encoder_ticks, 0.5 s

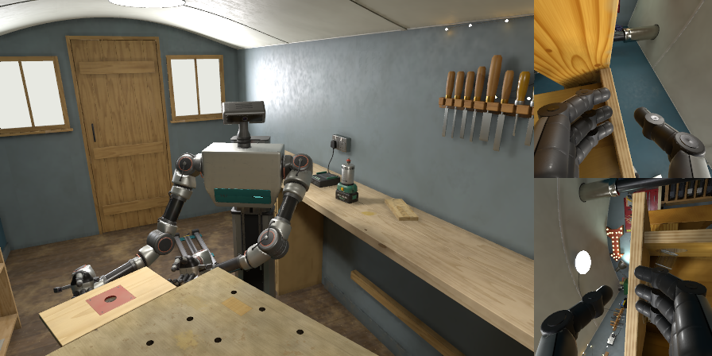R joints 24 13 39 51 -74 78 -108, 663 -468 -21, 79 53 31, 26 16 -95, 26, tips 0 -21 145, 23 22 147, 0 22 146, -23 22 146. L joints 50 -10 -116 69 -48 -97 -76, 535 -173 -19, 96 -11 27, -29 -18 94, 25, tips 0 22 145, 23 -23 146, 0 -20 146, -23 -18 146. Torso joints 700. Base. Camera 1641 340 720, -94 -14 -30, -14 99 -2
2322,2198,2497,2629,1201,2941,819,26,0,-21,145,23,22,147,0,22,146,-23,22,146,2618,1931,727,2830,1499,941,1181,25,0,22,145,23,-23,146,0,-20,146,-23,-18,146,700,0,0,2048

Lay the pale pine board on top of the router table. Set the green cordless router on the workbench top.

2200,2245,2495,2838,1112,2855,1166,65,0,-44,145,23,43,146,0,43,146,-23,43,146,2656,2014,734,3041,1494,942,889,62,0,43,144,23,-46,146,0,-42,147,-23,-42,146,700,0,0,2048
